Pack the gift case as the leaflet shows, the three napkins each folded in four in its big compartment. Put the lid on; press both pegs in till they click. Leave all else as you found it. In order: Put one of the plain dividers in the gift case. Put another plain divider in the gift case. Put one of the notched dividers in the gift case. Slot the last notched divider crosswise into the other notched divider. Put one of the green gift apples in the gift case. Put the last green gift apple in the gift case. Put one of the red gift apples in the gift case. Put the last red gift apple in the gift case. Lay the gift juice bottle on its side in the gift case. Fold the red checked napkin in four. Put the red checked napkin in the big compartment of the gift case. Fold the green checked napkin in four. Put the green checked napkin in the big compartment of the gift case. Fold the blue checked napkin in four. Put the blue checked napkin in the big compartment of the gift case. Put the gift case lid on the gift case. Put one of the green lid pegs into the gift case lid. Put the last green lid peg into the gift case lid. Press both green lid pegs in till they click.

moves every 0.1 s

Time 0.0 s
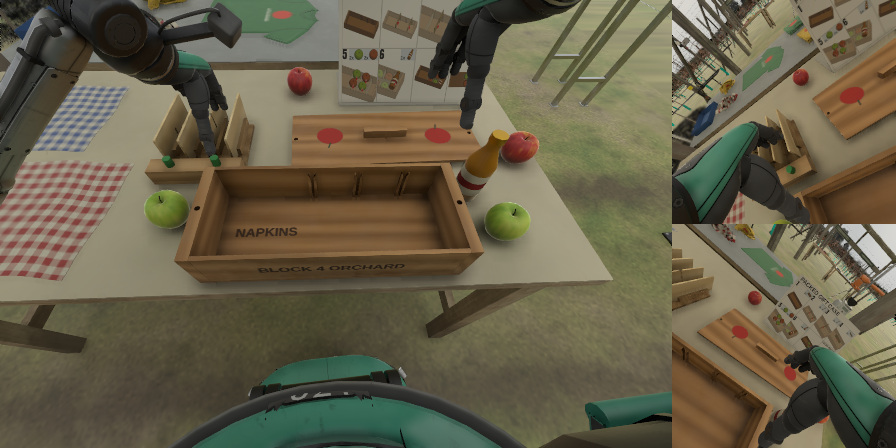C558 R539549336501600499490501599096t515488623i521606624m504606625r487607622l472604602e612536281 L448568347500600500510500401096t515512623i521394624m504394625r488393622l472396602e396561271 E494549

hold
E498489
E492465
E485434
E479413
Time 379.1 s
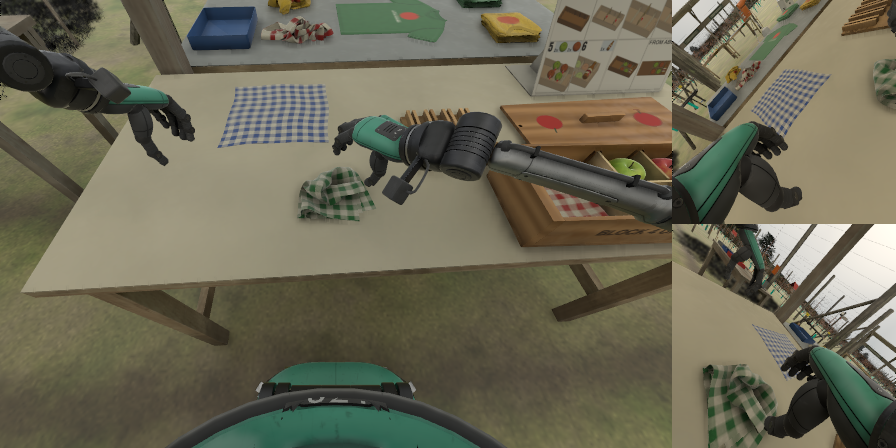C557 R509590341475591532436459566070t515505624i521589626m504589625r487590622l473590609e611554270 L423581348500600500469500405056t515489625i521417626m504418626r488417622l472415609e375538251 E500549

R500512496509512510500l499503499
R500512497508511509500
R499513498507510507500
R499513500505507505500e494519490
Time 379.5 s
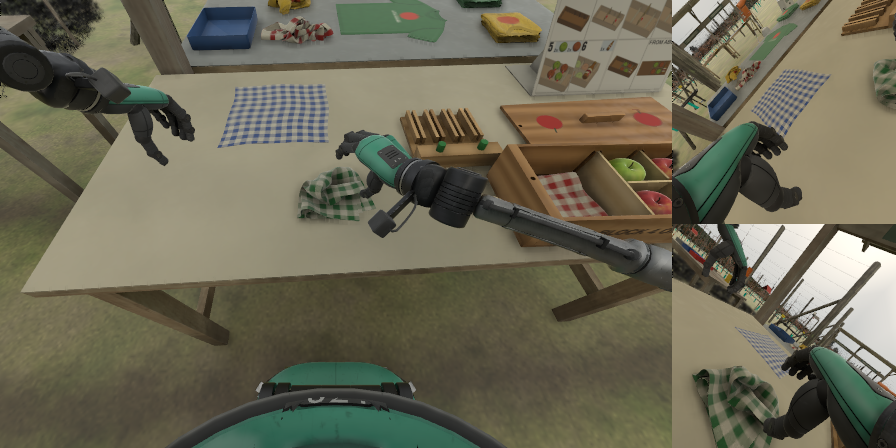C557 R509594341470584545453445569073t515503624i521590626m504590625r487591622l472592608e610566263 L423581348500600500469500405056t515489625i521417626m504418626r488417622l472415609e375538251 E500549

R498513502e494512496
R498513504
R497514505
R497512505
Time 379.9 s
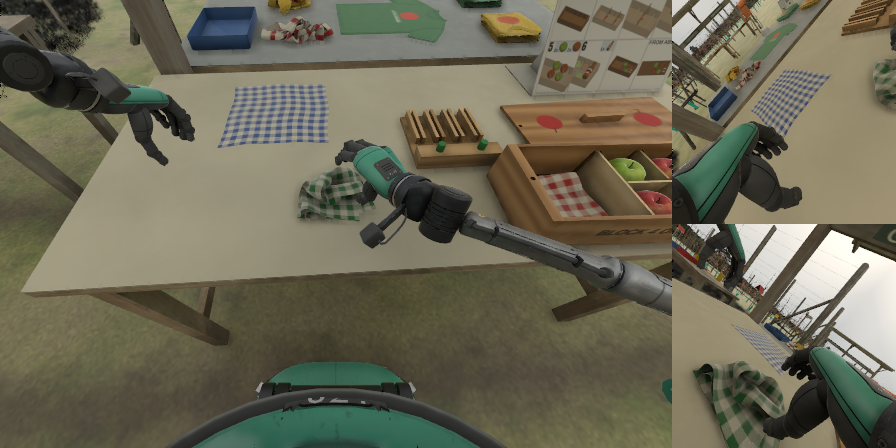C557 R508600342469582548456443569073t515503624i521590626m504590625r487591622l472592608e608570262 L423581348500600500469500405056t515489625i521417626m504418626r488417622l472415609e375538251 E500549

R497511505
R497509505
R496506506
R496503508
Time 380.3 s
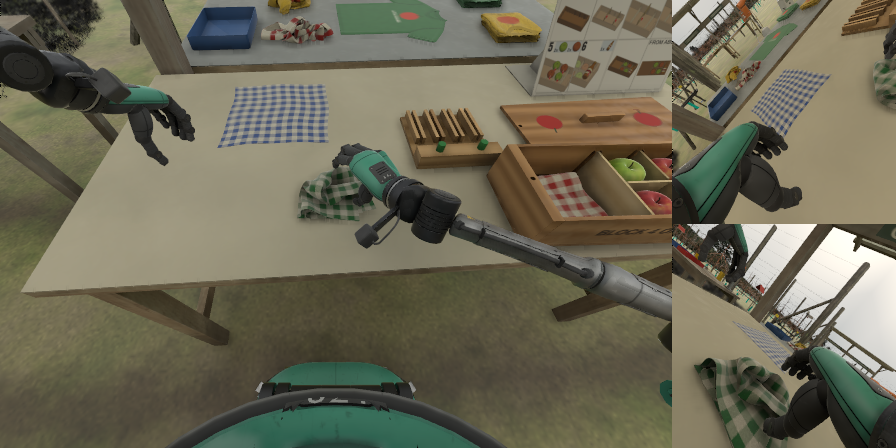C557 R506603344469582548456443569073t515503624i521590626m504590625r487591622l472592608e606573262 L423581348500600500469500405056t515489625i521417626m504418626r488417622l472415609e375538251 E500549

R496501508
R496500508
R496500508
R496500509
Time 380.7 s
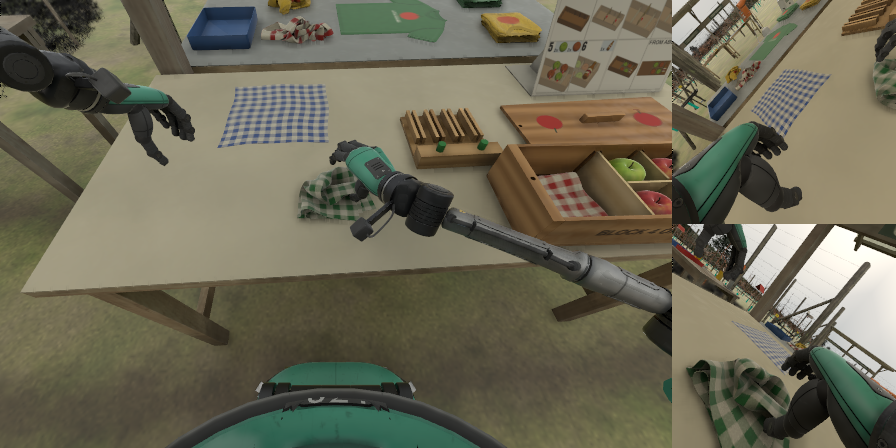C557 R505604347469582548456443569073t515503624i521590626m504590625r487591622l472592608e603574265 L423581348500600500469500405056t515489625i521417626m504418626r488417622l472415609e375538251 E500549

R496500508
R497500507
R498500505
hold
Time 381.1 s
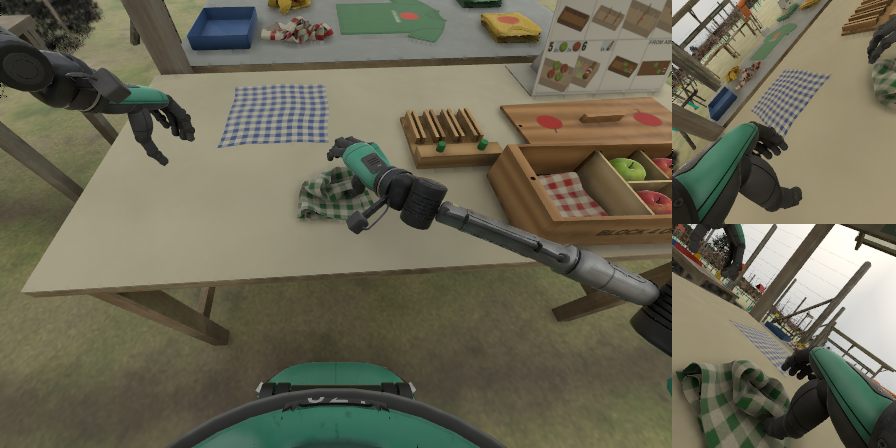C557 R503604350469582548456443569073t515503624i521590626m504590625r487591622l472592608e602574267 L423581348500600500469500405056t515489625i521417626m504418626r488417622l472415609e375538251 E500549

hold
R500500500
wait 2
R499499500
R498499501
R496498503500501500500
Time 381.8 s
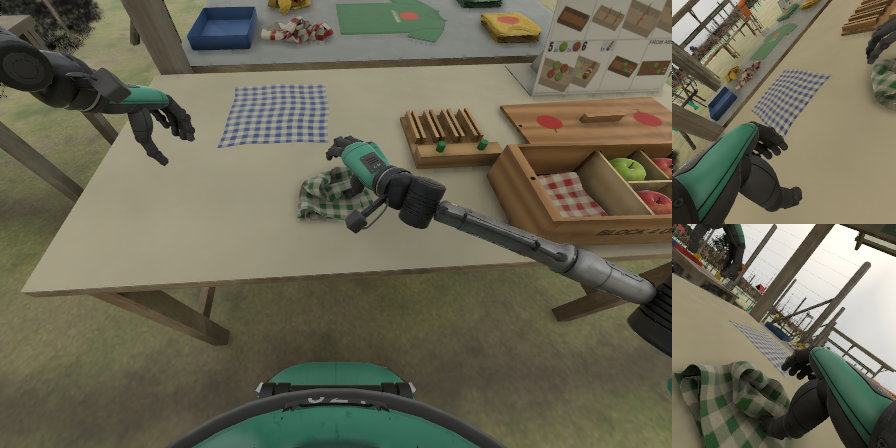C557 R503604351469582548456443569073t515503624i521590626m504590625r487591622l472592608e601574267 L423581348500600500469500405056t515489625i521417626m504418626r488417622l472415609e375538251 E500549

R495497504
R494496505
R494496505
R494496505
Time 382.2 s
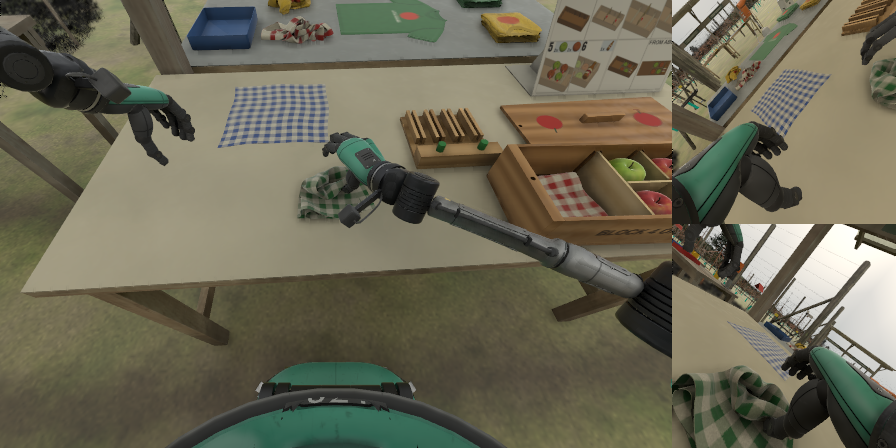C557 R501603353470582548456443570073t515503624i521590626m504590625r487591622l472592608e599575269 L423581348500600500469500405056t515489625i521417626m504418626r488417622l472415609e375538251 E500549

R494495504
R493494504
R493494504
R493495505
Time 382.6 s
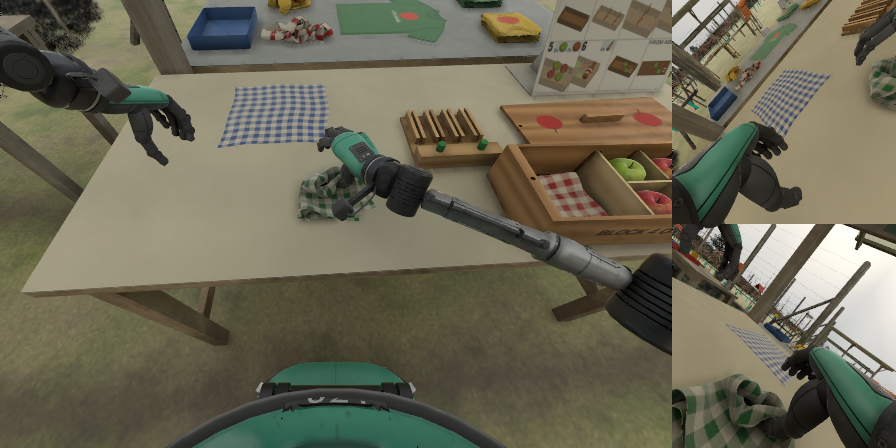C557 R498601355470582548456443570073t515503624i521590626m504590625r487591622l472592608e597574272 L423581348500600500469500405056t515489625i521417626m504418626r488417622l472415609e375538251 E500549

R493495505e494497508
R492495506e494497508
R492496506e493498508
R492497507
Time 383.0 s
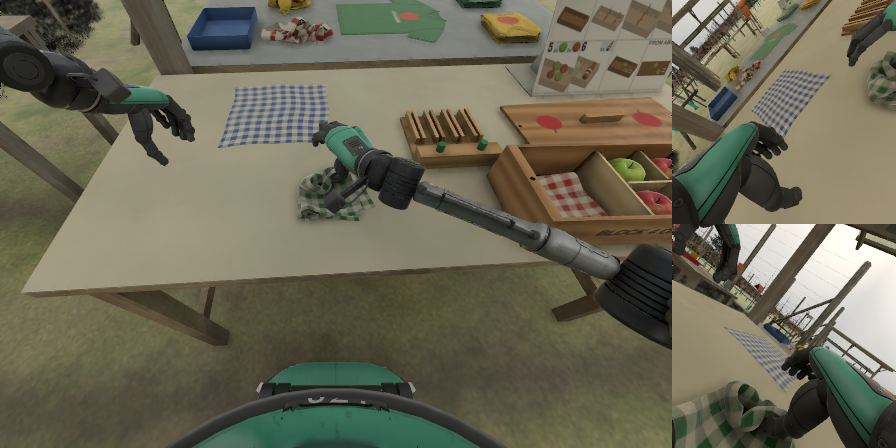C557 R495599357470582548456443570073t515503624i521590626m504590625r487591622l472592608e594574275 L423581349500600500469500405056t515489625i521417626m504418626r488417622l472415609e375538251 E500549

R492497507
R492497507
R492497507
R492498508
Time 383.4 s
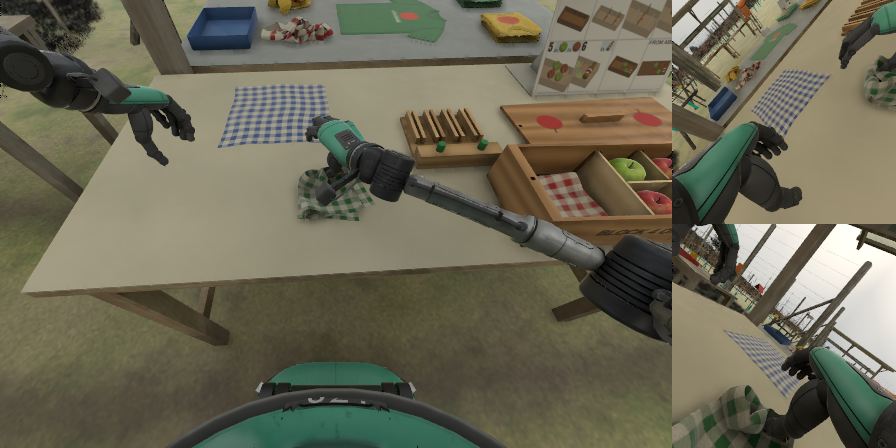C557 R492598360470582548456443569073t515503624i521590626m504590625r487591622l472592608e591574277 L423581348500600500469500405056t515489625i521417626m504418626r488417622l472415609e375538251 E500549

R493500508
R492500508
R492501509
R492500510
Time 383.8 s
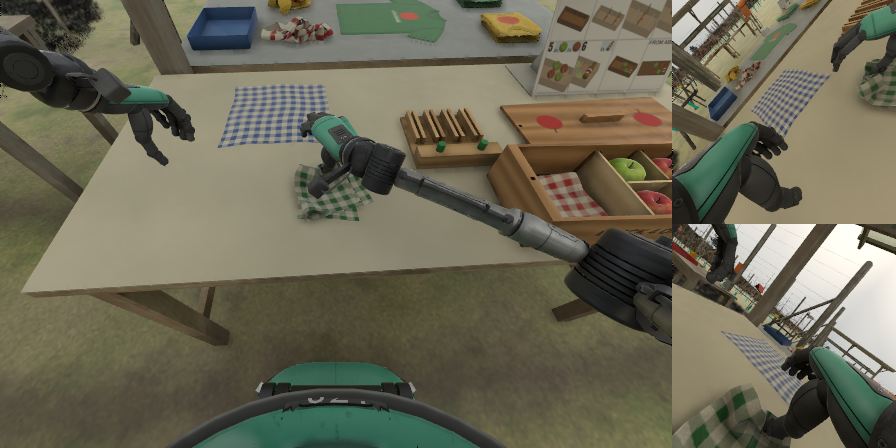C557 R488599363470582548456443570073t515503624i521590626m504590625r487591622l472592608e587574280 L423581348500600500469500405056t515489625i521417626m504418626r488417622l472415609e375538251 E500549

R493501509
R493501509
R493502509
R492501510
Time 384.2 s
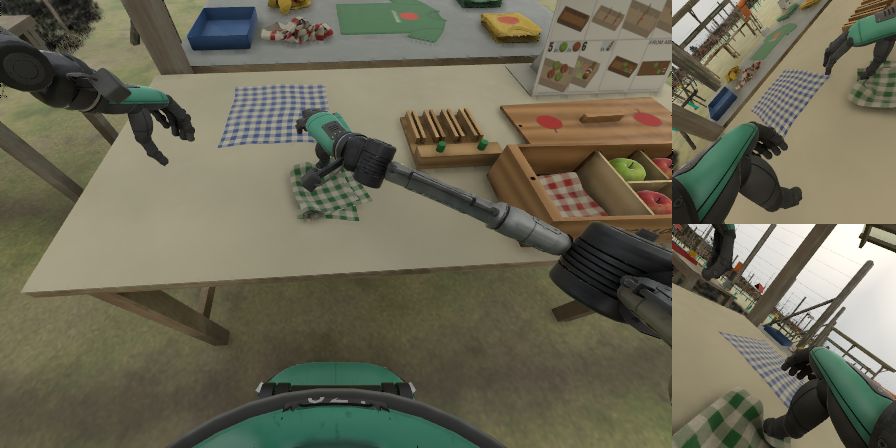C557 R486599367470582548456443570073t515503624i521590626m504590625r487591622l472592608e583574282 L423581348500600500469500405056t515489625i521417626m504418626r488417622l472415609e375538251 E500549

R493501510
R493500510
R494500510
R493500509
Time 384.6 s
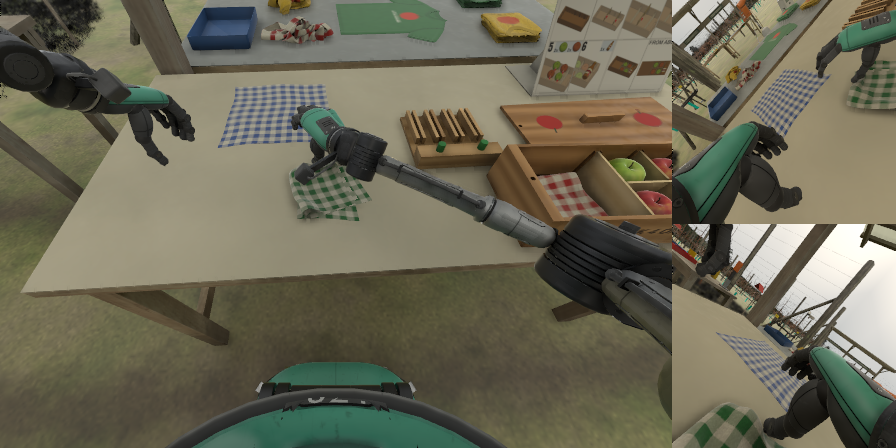C557 R483600371470582548456443569073t515503624i521590626m504590625r487591622l472592608e579573285 L423581348500600500469500405056t515489625i521417626m504418626r488417622l472415609e375538251 E500549

R494500509
R495500507
R497500505
hold
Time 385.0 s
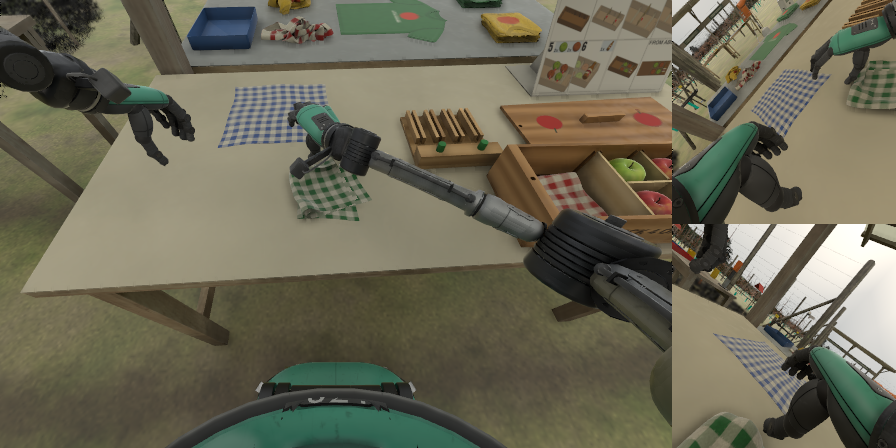C557 R481600375470582548456443570073t515503624i521590626m504590625r487591622l472592608e576573286 L423581348500600500469500405056t515489625i521417626m504418626r488417622l472415609e375538251 E500549

hold
hold
R501497499499499499500
R502494499498497498500
R503489499496494497500e511475512
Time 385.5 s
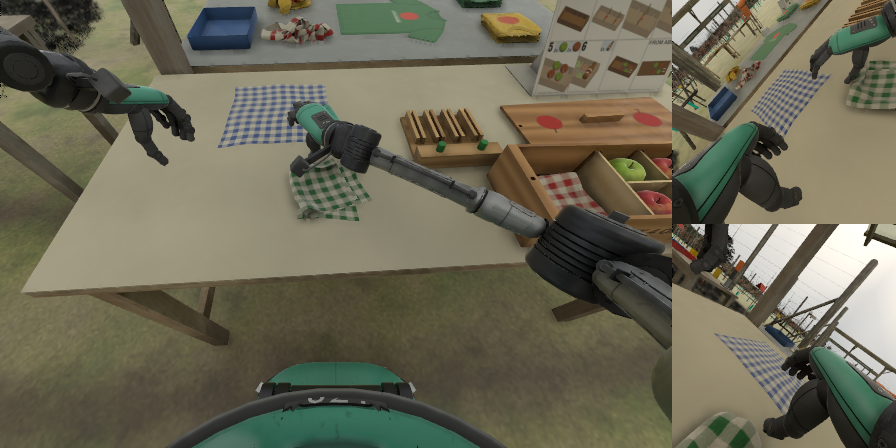C557 R481599374470583547454444569073t515503624i521590626m504590625r487591622l472592608e577571287 L423581348500600500469500405056t515489625i521417626m504418626r488417622l472415609e375538251 E500549

R504485498494492496500t500501500r500499500l500499500e513465515
R505482496493489494500i500499500
R506482494493487493500t500502500m500499500
R506485493493486492500t501505500i500498500m500498500r500499500
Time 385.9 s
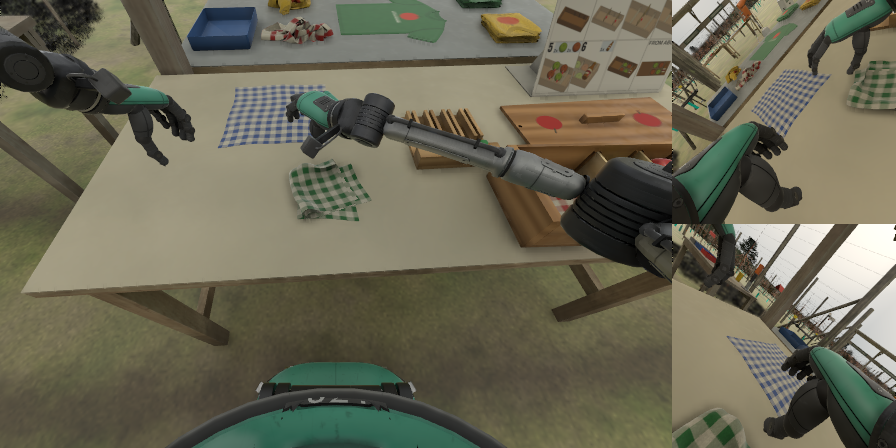C556 R483593372471589535441454566072t515504624i521590626m504590625r487590622l473588609e582556293 L423581349500600500469500405056t515489625i521417626m504418626r488417622l472415609e375538251 E500549

R506488492494485492500t500502500r500499500l499502499
R505491490496484492500t500504500i500498500r500499500
R505493489497484493500t500501500m500498500r500498500l499502499
R504495488497484493500t500499500m500499500l499503499
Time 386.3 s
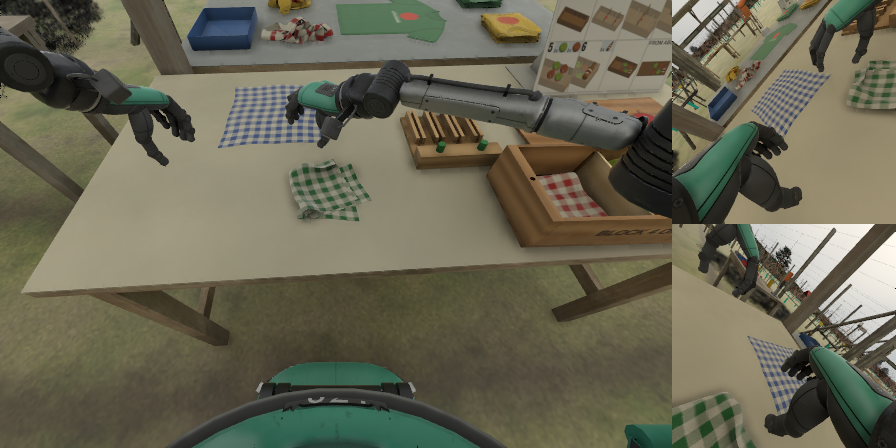C557 R485590369474593524424465554065t515508624i521588626m504588625r487589622l473587610e584540296 L423581349500600500469500405056t515489625i521417626m504418626r488417622l472415609e375538251 E500549

R504496488497484493500t500499500i500499500m500498500r500498500l500502499
R503495488497483493500l499504499
R503495488497483493500t500502500i500498500m500498500r500498500l500502499
R503495488497483493500t500505500m500499500
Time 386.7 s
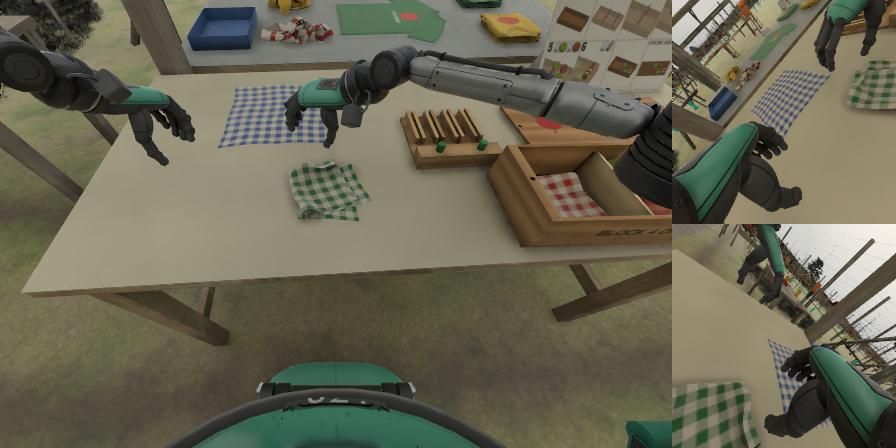C556 R487588364479597515411475537065t515507624i521586626m504586625r487587622l473588609e583539296 L423581349500600500469500405056t515489625i521417626m504418626r488417622l472415609e375538251 E500549

R503495488498483493500t500502500m500498500
R503496488498483493500t500504500i500498500r500499500l500499500e493497503
R503496488498483493500t500501500r500498500l500498500
R503495488497484493500t500504500i500498500m500499500
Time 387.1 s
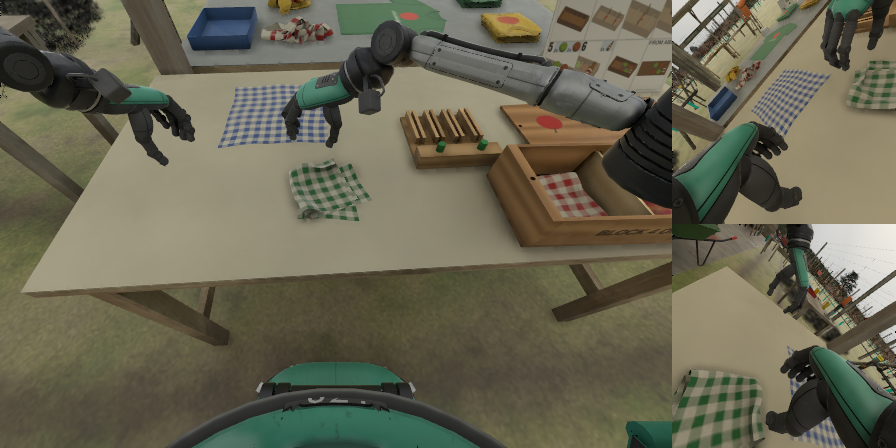C557 R488587359485599508402484515059t515511624i521584626m504584625r487585622l473587609e580539298 L423581348500600500469500405056t515489625i521417626m504418626r488417622l472415609e375538251 E500549

R503495488497484493500t500499500m500499500r500498500l500499500
R504495488498484492500t500499500m500499500
R503495488498484493500
R503496489498485494500
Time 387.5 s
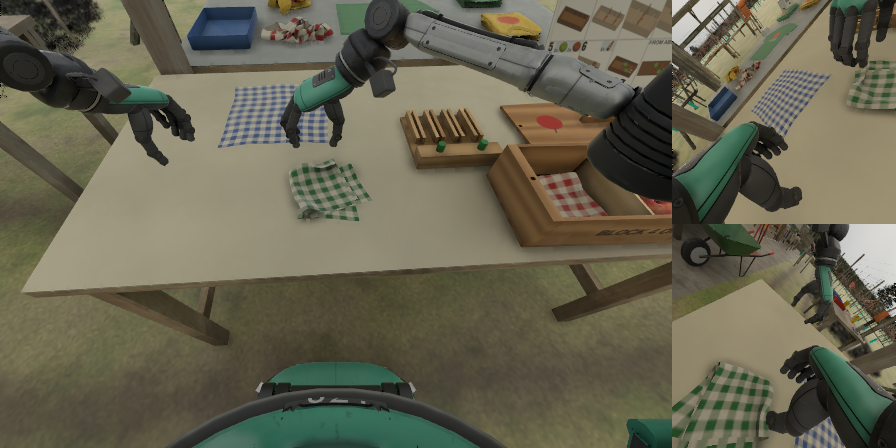C557 R490584354494600503400494493058t515511624i521583626m504583625r487583622l473586609e576537299 L423581348500600500469500405056t515489625i521417626m504418626r488417622l472415609e375538251 E500549

R502498491498488494500
R502498494499491495500
R501498496499494497500
hold
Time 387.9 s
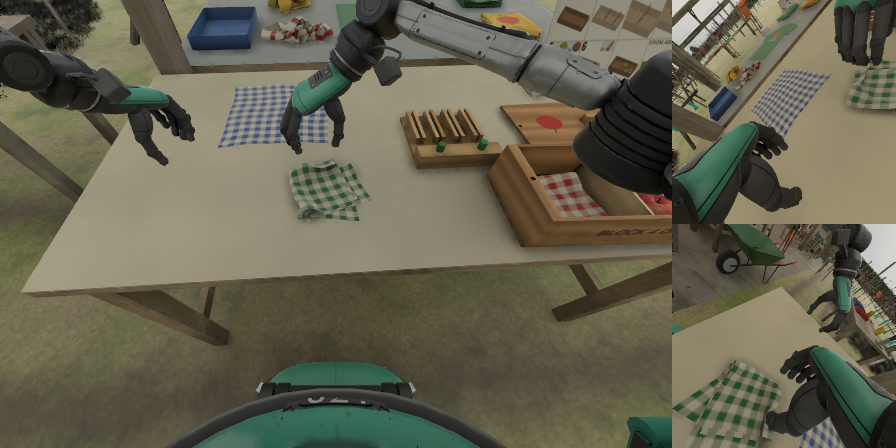C557 R491584351500600501402500479058t515511624i521583626m504583625r487583622l473586609e572536300 L423581348500600500469500405056t515489625i521417626m504418626r488417622l472415609e375538251 E500549

hold
hold
R501501497500500501500
R503503494499500503500
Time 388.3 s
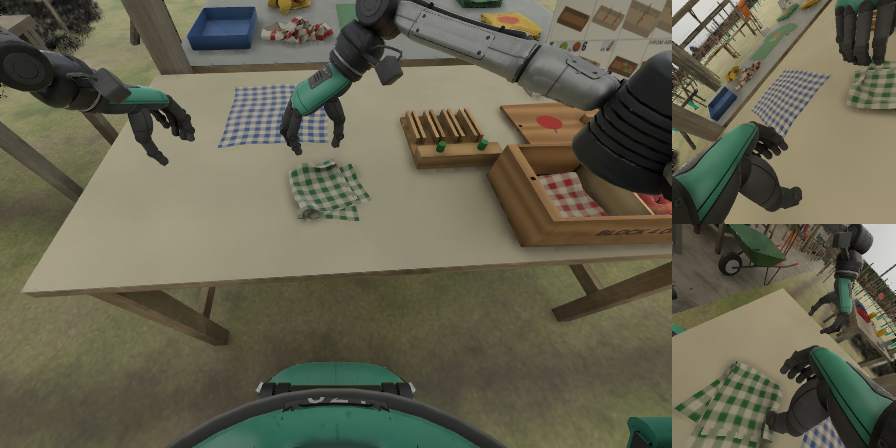C557 R491584350499600500402499479058t515511624i521583626m504583625r487583622l473586609e572537300 L423581348500600500469500405056t515489625i521417626m504418626r488417622l472415609e375538251 E500549

R506507488498500506500e519507494
R509511484498500509500
R511515479498500512500
R512517476497500514500
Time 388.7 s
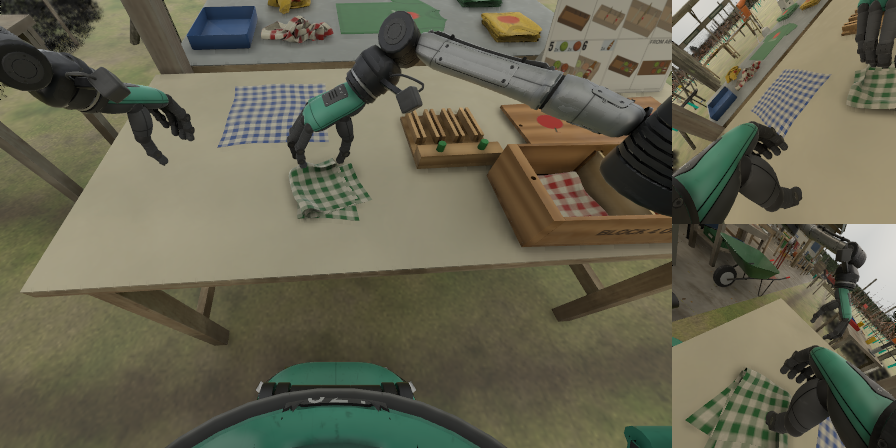C557 R494588343486599498403486479058t515511624i521583626m504583625r487583622l473586609e582541297 L423581348500600500469500405056t515489625i521417626m504418626r488417622l472415609e375538251 E500549

R513518473496500514500
R513518473496500514500
R512518475497500513500
R511518478497500512500e521518479
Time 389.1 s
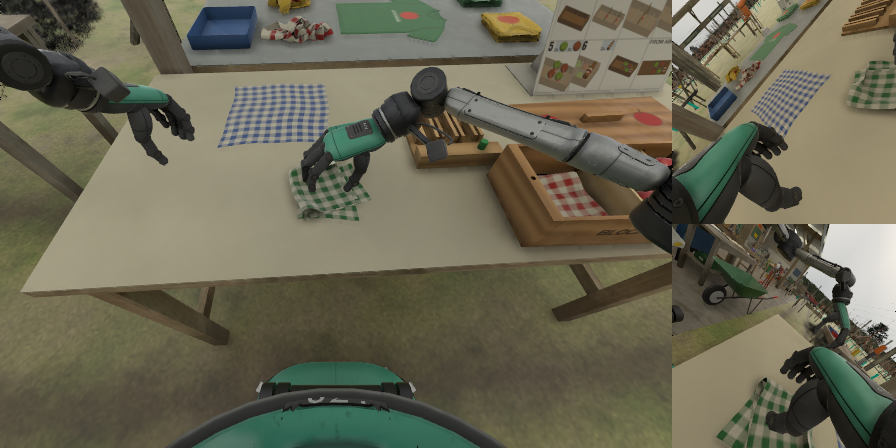C557 R498595332468594494408467480058t515511624i521583626m504583625r487583622l473586609e594551288 L423581348500600500469500405056t515489625i521417626m504418626r488417622l472415609e375538251 E500549

R509517483497500509500
R508516487498500506500
R506516492499500503500
R505515494
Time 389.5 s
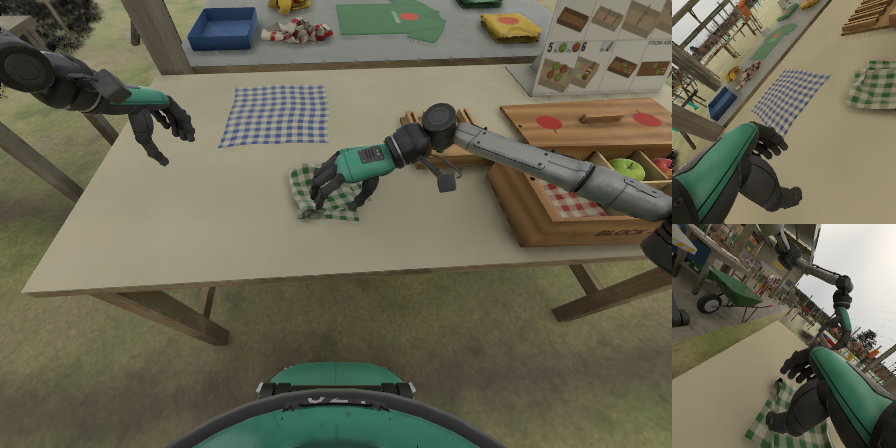C556 R501602328460591492411459481058t515511624i521583626m504583625r487583622l473586609e599557282 L423581349500600500469500405056t515489625i521417626m504418626r488417622l472415609e375538251 E500549

R504513497
R503511497
R502507498
R502505499
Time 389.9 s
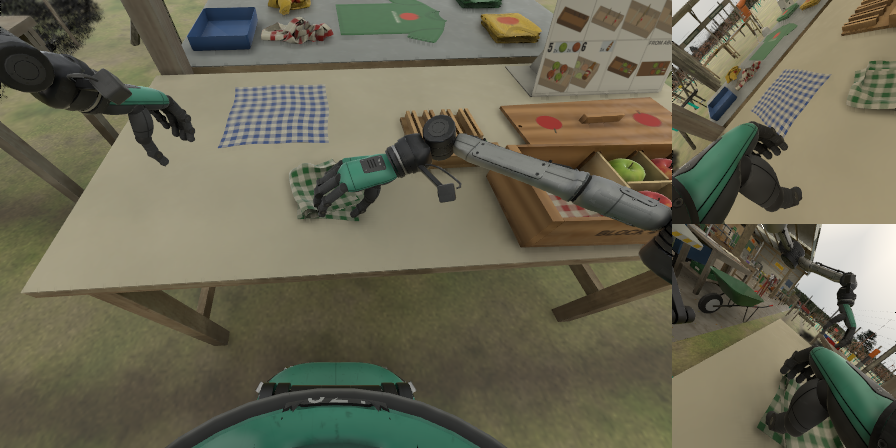C556 R502606327460591491411459481058t515511624i521583626m504583625r487583622l473586609e599559281 L423581349500600500469500405056t515489625i521417626m504418626r488417622l472415609e375538251 E500549

hold
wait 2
R500500499
hold
R500501500
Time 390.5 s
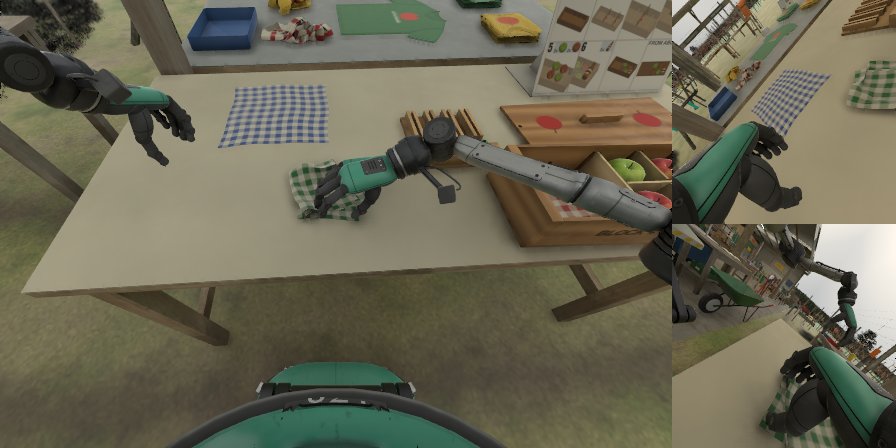C556 R502607327460591491411460481058t515511624i521583626m504583625r487583622l473586609e599559281 L423581349500600500469500405056t515489625i521417626m504418626r488417622l472415609e375538251 E500549

R500502500
R500502500
R500502500
R500502500
R500502500
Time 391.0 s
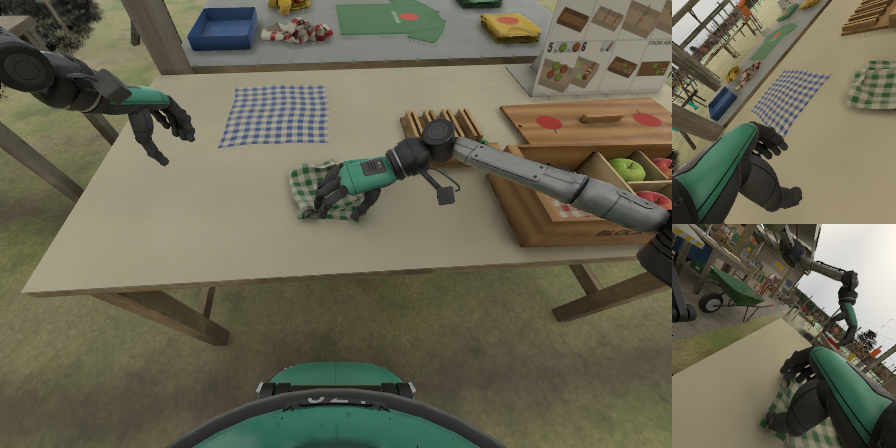C556 R502608327460591491411460481057t515511624i521583626m504583625r487583622l473586609e599559281 L423581349500600500469500405056t515489625i521417626m504418626r488417622l472415609e375538251 E500549

R500500500
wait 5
Rt500499500
R501500501
R502501502
R503501504
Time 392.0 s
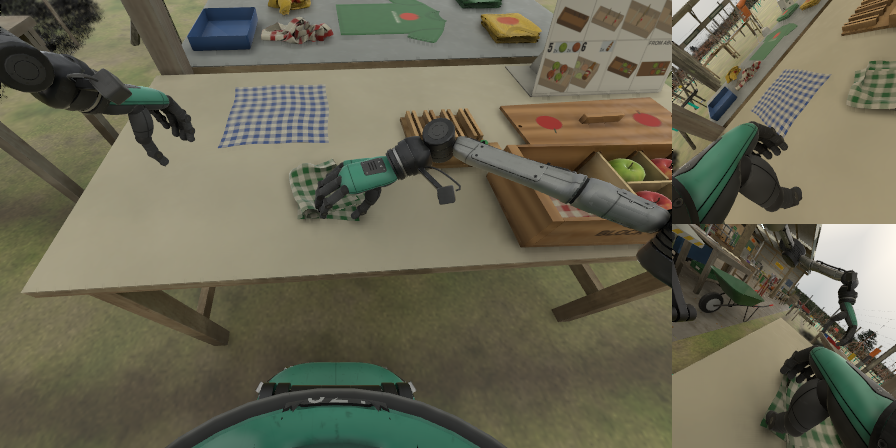C556 R503608327461591491411460481057t515511624i521583626m504583625r487583622l473586609e599559281 L423581349500600500469500405056t515489625i521417626m504418626r488417622l472415609e375538251 E500549

R503501505
R504501505t499497500
R504501505
R504501505
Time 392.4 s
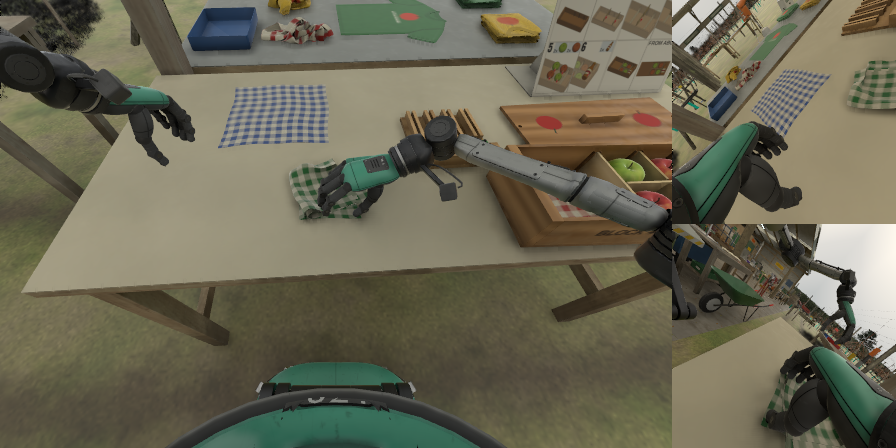C556 R504608329461591491411460481056t516512624i521583626m504583625r487583622l473586609e599559281 L423581349500600500469500405056t515489625i521417626m504418626r488417622l472415609e375538251 E500549

R504501506t499496500
R504501506
R504501506t499495501
R503501505
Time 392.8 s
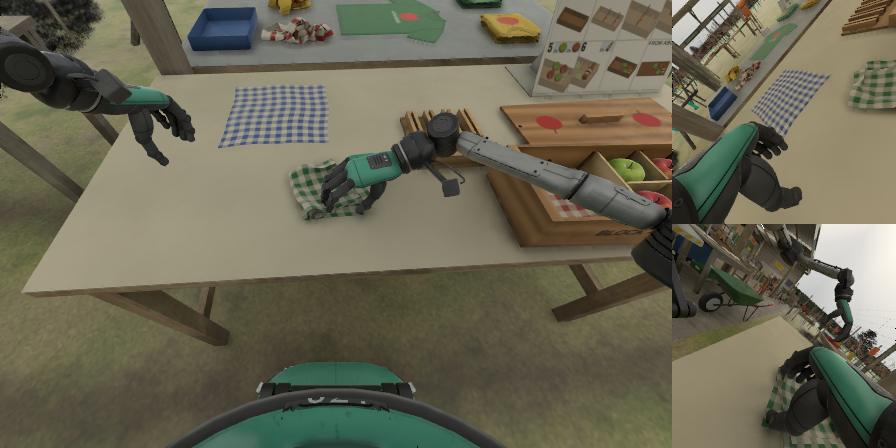C556 R505608331461591491411460481056t516512624i521583626m504583625r487583622l473586609e598560282 L423581349500600500469500405056t515489625i521417626m504418626r488417622l472415609e375538251 E500549

R503501505t498494500
R504502505
R504502505
R504502505
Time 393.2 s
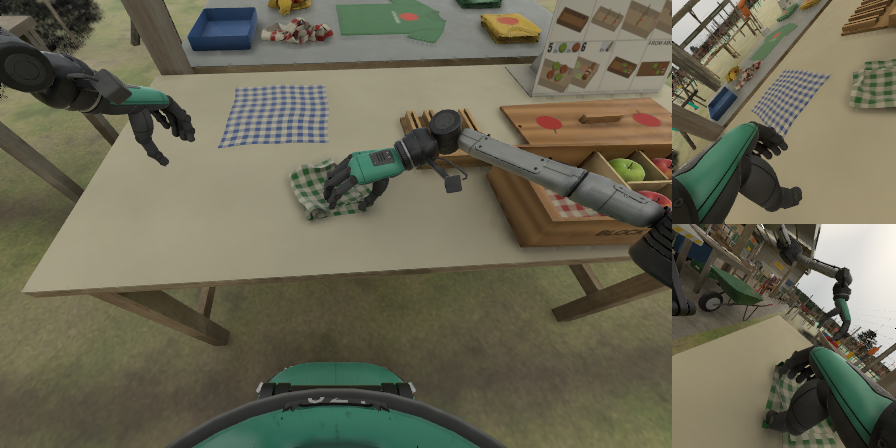C556 R507608333461591491411460481057t515512625i521583626m504583625r487583622l473586609e598560282 L423581349500600500469500405056t515489625i521417626m504418626r488417622l472415609e375539252 E500549

R504501505t498494500
R503501505
R502501503t498494500
R501502502
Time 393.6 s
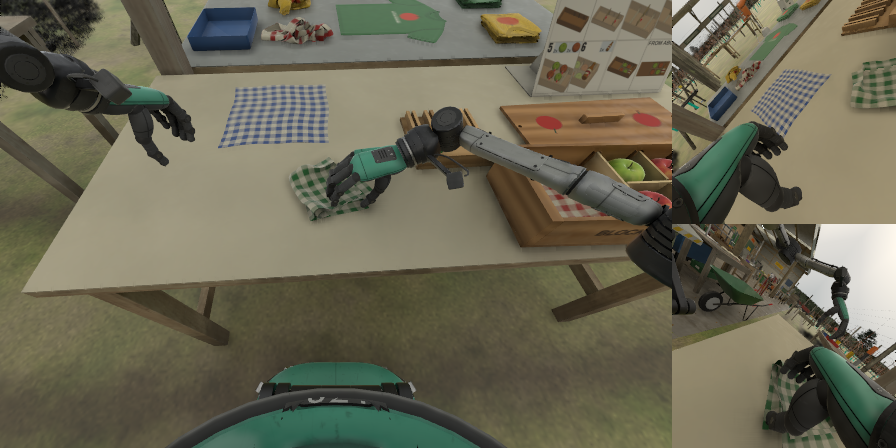C556 R508608335461592491410460481058t515511625i521583626m504583625r487583622l473586609e597559283 L423581349500600500469500405056t515489625i521417626m504418626r488417622l472415609e375538251 E500549

R501502501
Rt499494499
hold
R500500500
R500499500
R501498500
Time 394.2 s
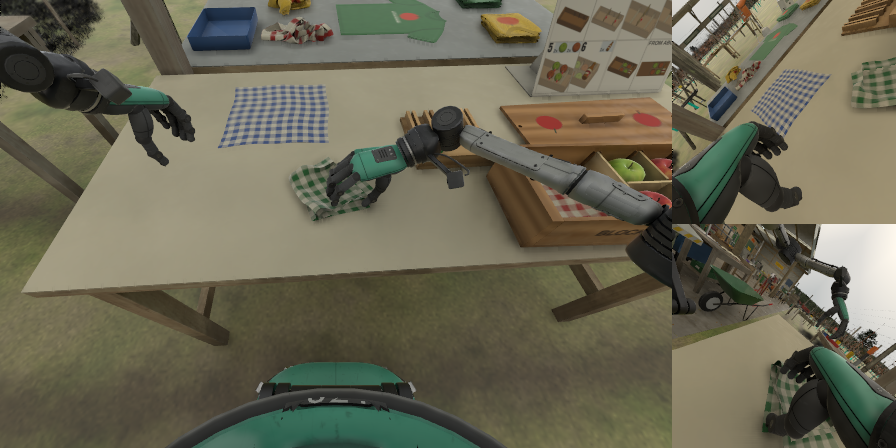C556 R508607335461592491410460481061t514508624i521583626m504583625r487583622l473586609e597559282 L423581349500600500469500405056t515489625i521417626m504418626r488417622l472415609e375538251 E500549

R501495500t500498500
R500491500
R496487501501499499500t501503501
R492486503501497497500t501504501
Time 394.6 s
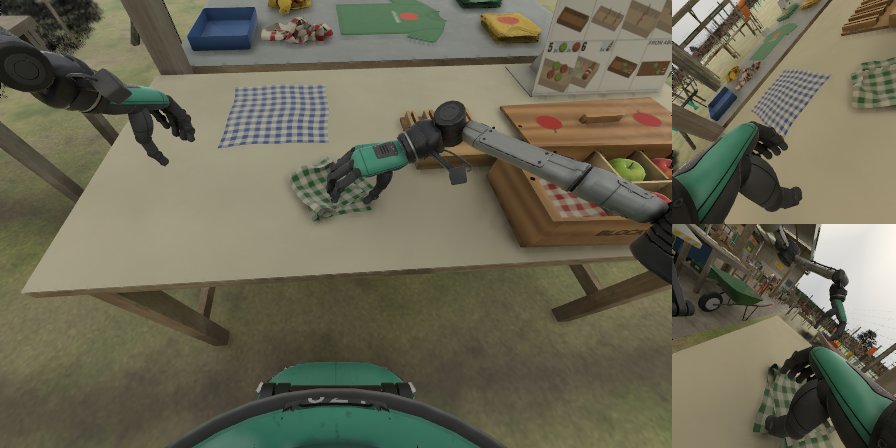C556 R508604335461592492410460480062t514507624i521583626m504583625r487583622l473586609e597558283 L423581349500600500469500405056t515489625i521417626m504418626r488417622l472415609e375538251 E500549

R485486506502495494500
R480488508503494491500
R475489510505493488500t500501500
R472491511505492487500
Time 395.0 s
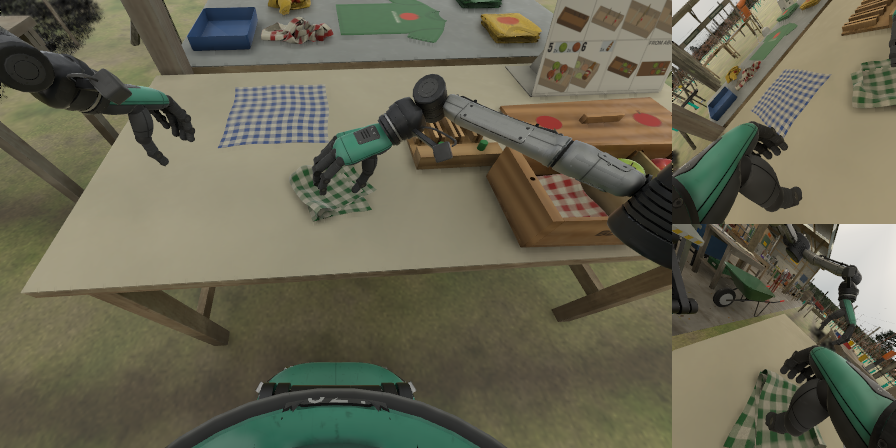C556 R501600338472596493408471472059t515510625i521583626m504583625r487583622l473586609e589554290 L423581349500600500469500405056t515489625i521417626m504418626r488417622l472415609e375538251 E500549

R470490512505491486500e460479525
R470492511505491486500e456478523
R474492511505492487500
R477493509505493489500
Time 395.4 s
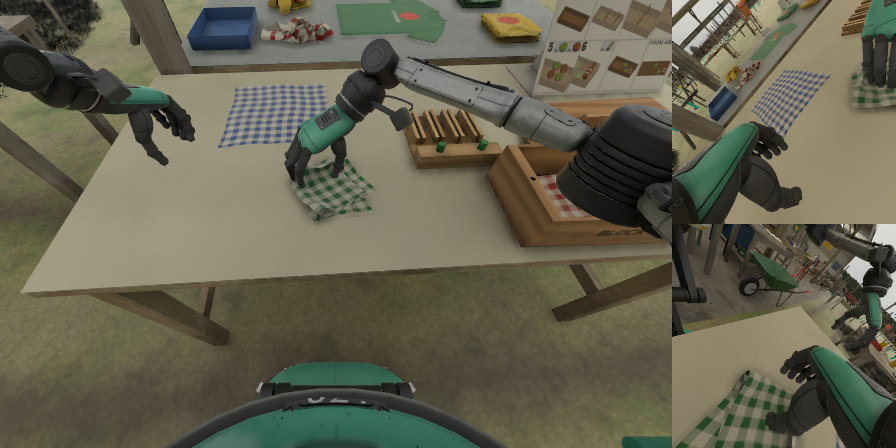C557 R490597343491600497409491459058t515510625i521583626m504583625r487583622l473586609e573546299 L423581349500600500469500405056t515489625i521417626m504418626r488417622l472415609e375538251 E500549

R484495506504495492500
R489496504502496495500
R495498502501498498500
hold
